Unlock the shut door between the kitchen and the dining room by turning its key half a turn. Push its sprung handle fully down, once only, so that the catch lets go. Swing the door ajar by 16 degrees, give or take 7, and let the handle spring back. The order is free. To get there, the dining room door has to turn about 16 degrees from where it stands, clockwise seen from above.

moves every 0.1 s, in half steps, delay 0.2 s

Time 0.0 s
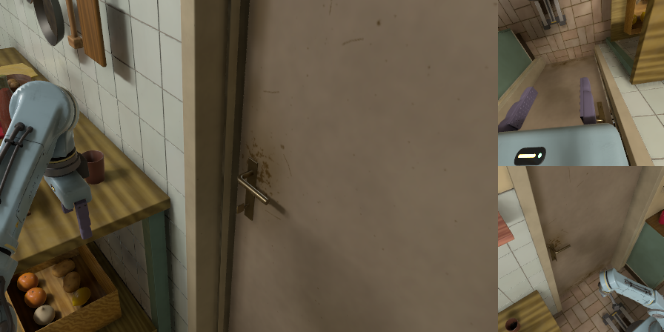C534 R424630397500600501435500576072e415626330

hold
B504500502
B513500507
B526500513
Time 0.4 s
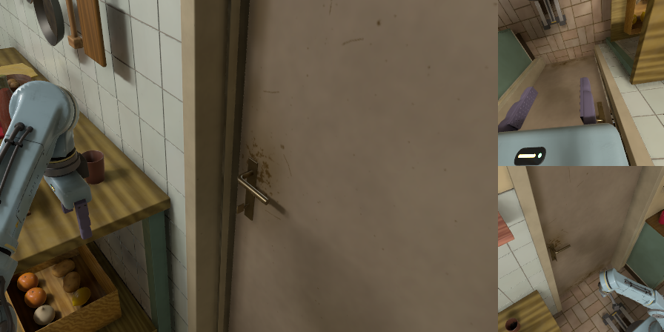C534 R424630397500600501435500576072e415626330

B539499520
B549499525
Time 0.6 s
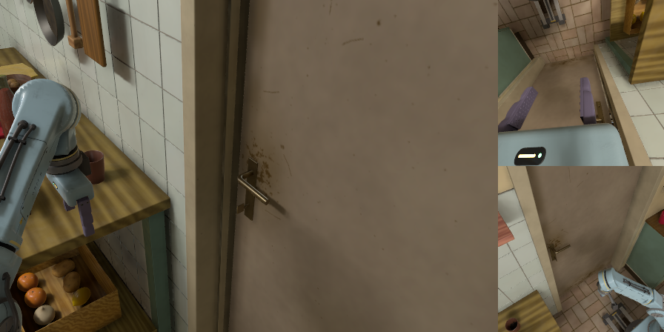C534 R426630401500600501434500575072e418626334

B554498528
B558496530
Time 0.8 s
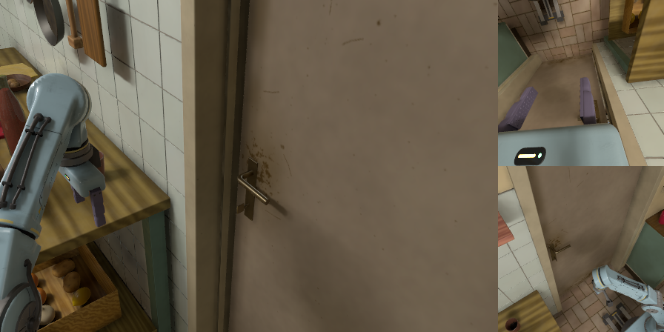C534 R428630406500600501432500573072e421626337

B559495531
B557494530
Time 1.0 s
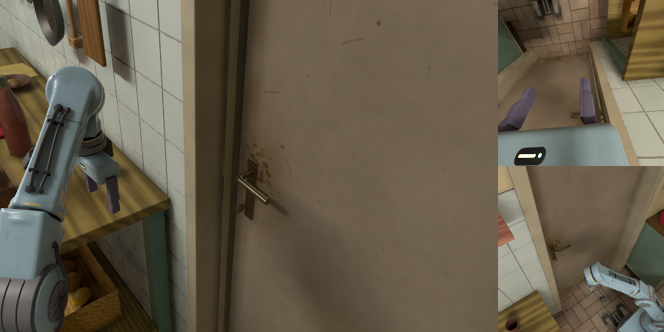C534 R432630415500600501429500570072e427626346

B550493527
B540493522
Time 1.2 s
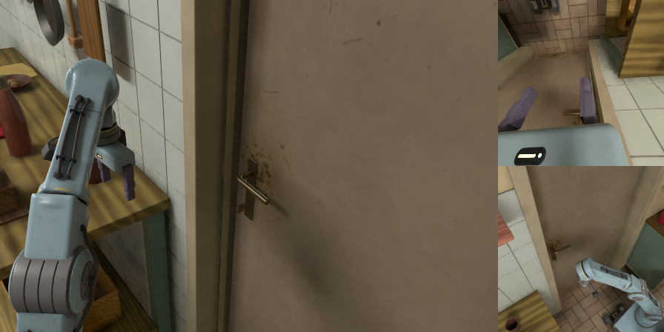C534 R436630424500600501425500566072e434626354

B531495517
B519497510
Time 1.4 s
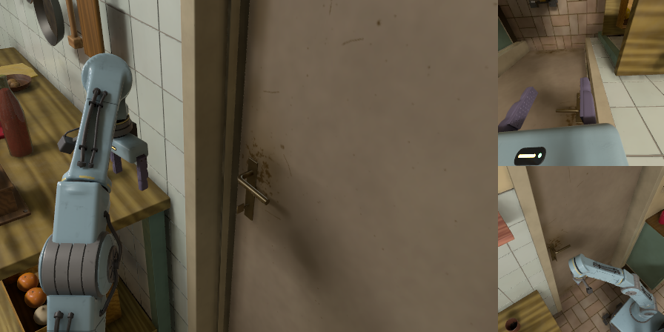C534 R439630431500600500423500563072e441626362

hold
hold
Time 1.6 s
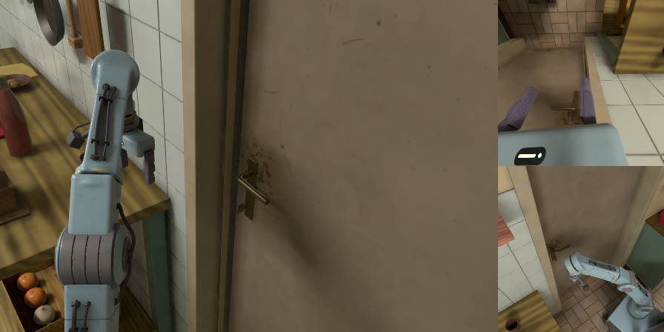C534 R441630435500600500421500562072e445626367

hold
hold
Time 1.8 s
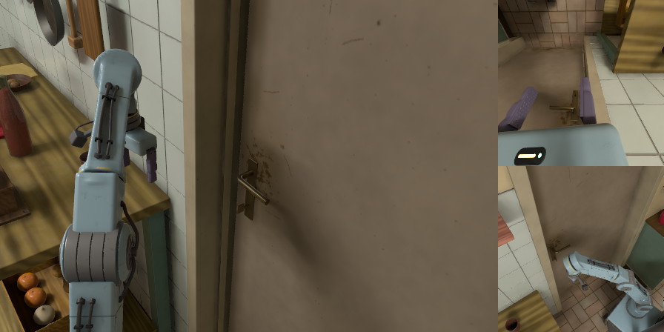C534 R441630436500600500421500561072e446626369

hold
R503500500500500500460
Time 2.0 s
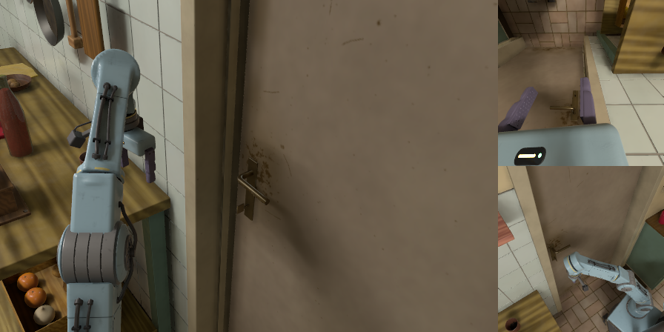C534 R441630435500600501421500562072e446626368

R514506501500498500460
R530512503503496500460
R545518505507492502461
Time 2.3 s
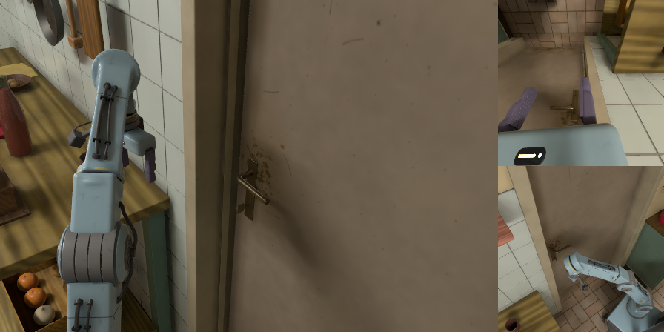C534 R441630435500600501421500561071e446626368

R558526507510490502500
R567536512513488502500
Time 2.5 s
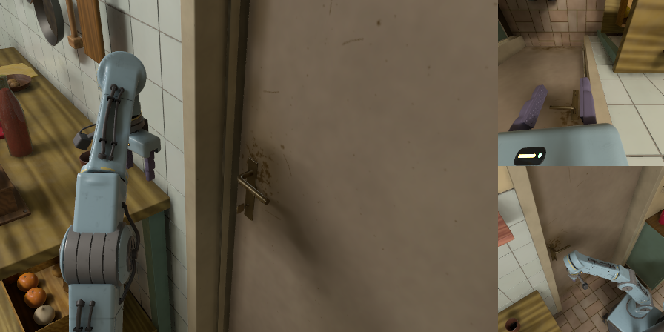C534 R444631436500600501420499560048e447625367

R572544514515484502500
R571552517520482501500
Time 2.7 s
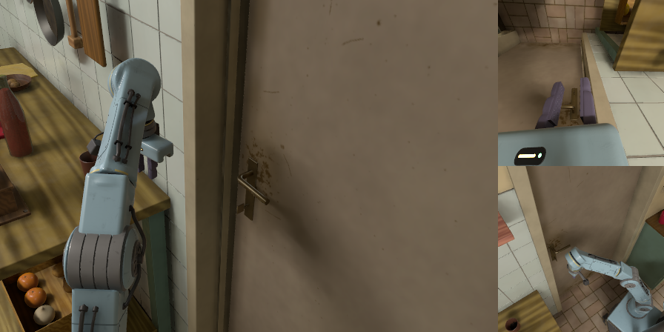C534 R451634437499600505418496557022e451622363

R566556519523482501500
R558562523525482501500
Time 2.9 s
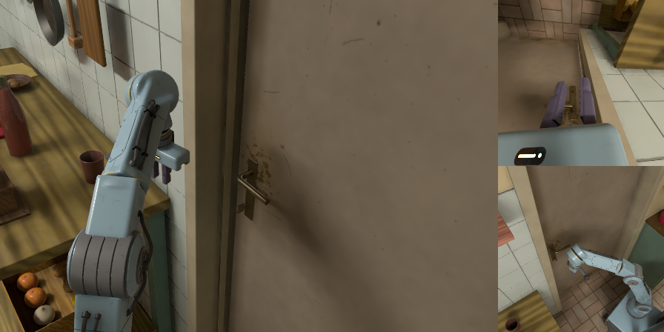C534 R458639438497599510415493552022e454620358

R552566525530484500500
R543568526531488499500
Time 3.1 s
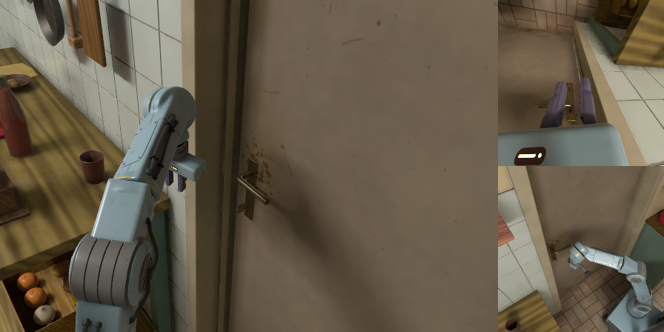C534 R465645440496598518411488545022e457619354

R537568526533492497500
R532566530534494496500
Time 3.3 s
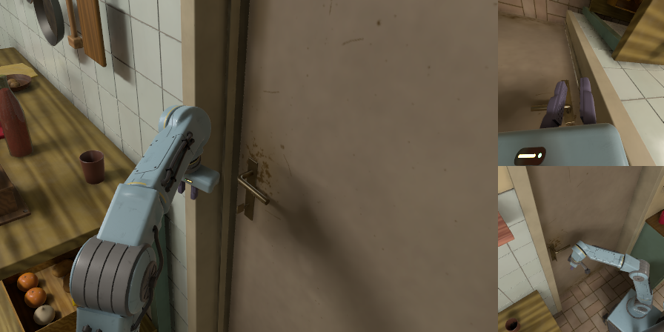C534 R471653443494596528409483538022e458617350

R525562531536498495500
R521560532536502492500
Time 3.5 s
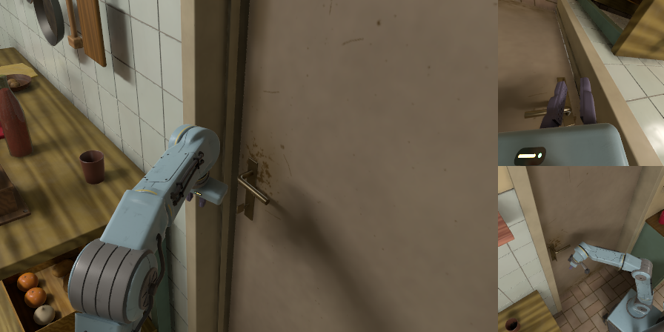C534 R475660446493592539408479532022e459616347

R520554531534506490500
R518550529535508488500
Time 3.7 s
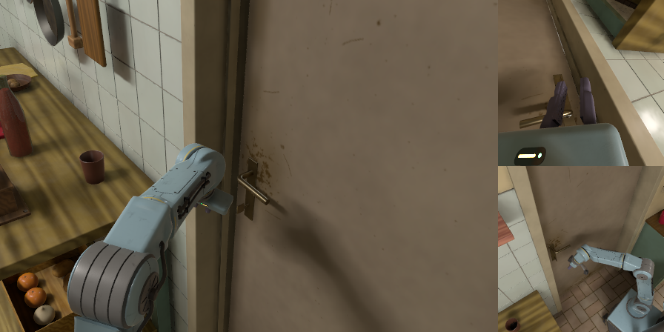C534 R479669451494584554407476528022e460616345

R518546529533510486500
R517540528533514483500
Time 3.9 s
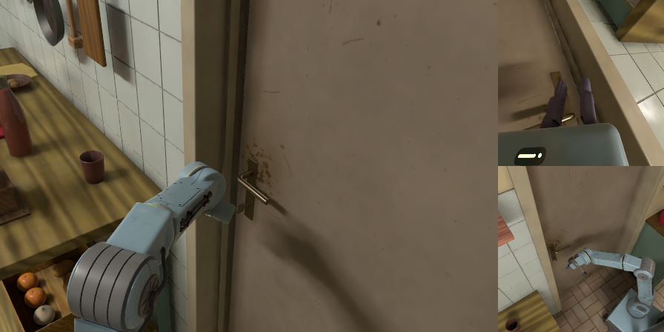C534 R480673453497579562407475527022e460616345

R518536529532516482500
R517530528529516482500
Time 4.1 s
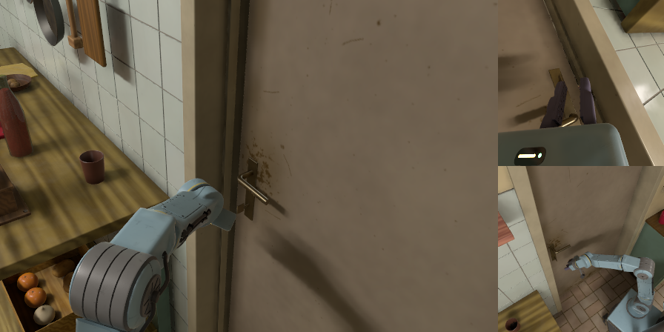C534 R483679457505568573407477529022e461616346

R518528526528518480500
R517522525527518479500
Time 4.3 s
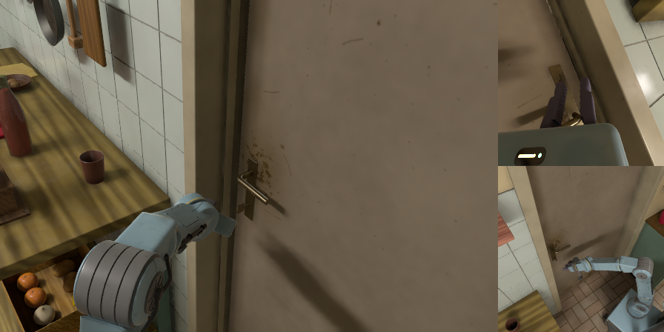C534 R484682459512561579407479531022e462617347

R519518524527518479500
R520514522525520477500
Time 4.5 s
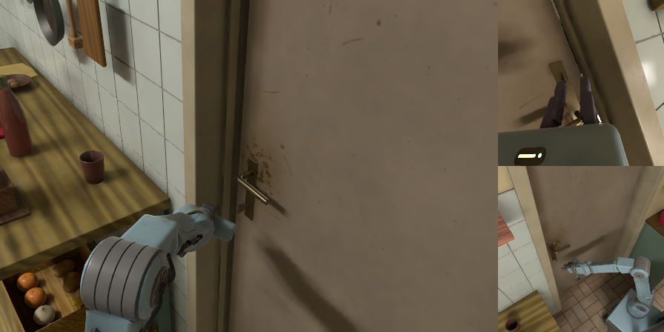C534 R487686463524548584408483536022e461619353

R520514519524520476500e502522550
R520510519521520476500
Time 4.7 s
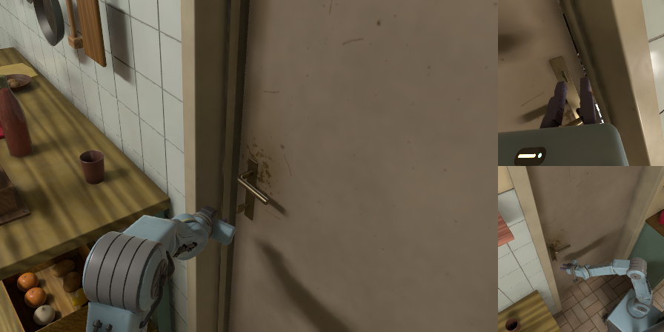C534 R488687465531541586409485540022e461620355

R525508518521520476500
R519504518521518476500
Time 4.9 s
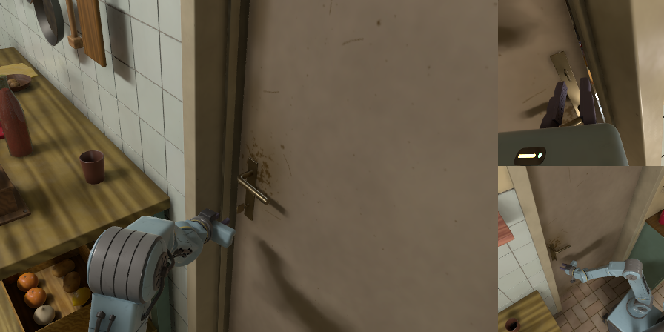C534 R490689467541530586411489545022e461622360

R519504515520518477500
R512502511514514482500
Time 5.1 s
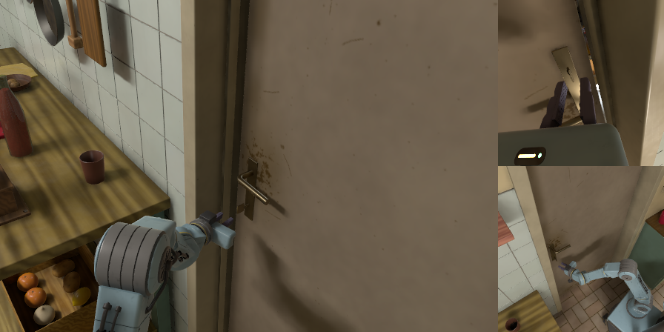C534 R493690469549519585414493551022e461625366

R505500506506508489500
R504498502505504493500
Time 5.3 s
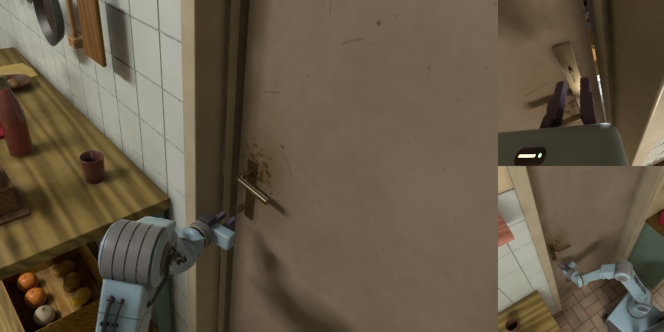C534 R495690471556508582418497557022e460628372

R504500502503502495500
R503500503503502497500
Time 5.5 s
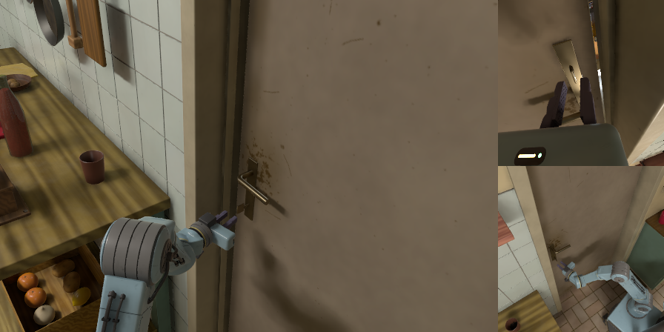C534 R496690471559503581419499559022e460630374

hold
hold
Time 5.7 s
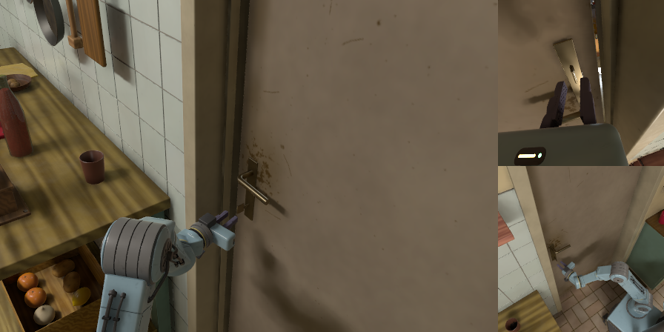C534 R496691472560501580420500560022e460631375

hold
R508498506
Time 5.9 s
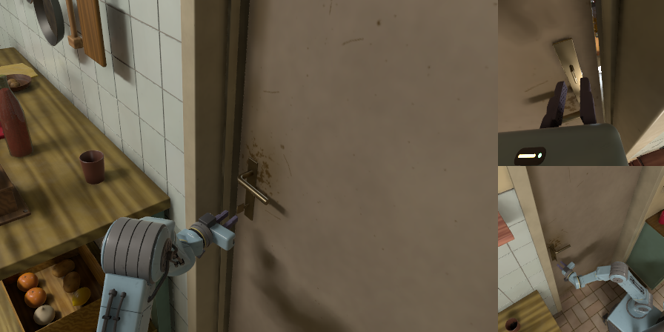C534 R496690472560500580420499560022e459631376

R515494514
R523494520499500499500
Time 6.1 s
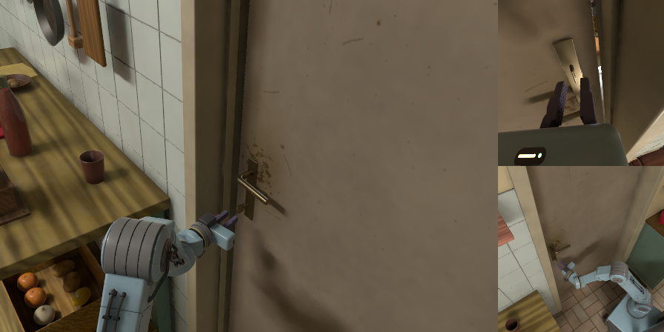C534 R496690472560500580420499560022e459631376

R527496521
R527498521
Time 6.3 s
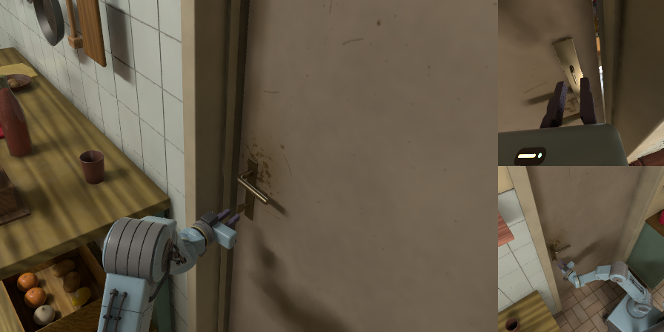C534 R498690473560500580420499560022e460631376

R520498517500500500478
R514500509
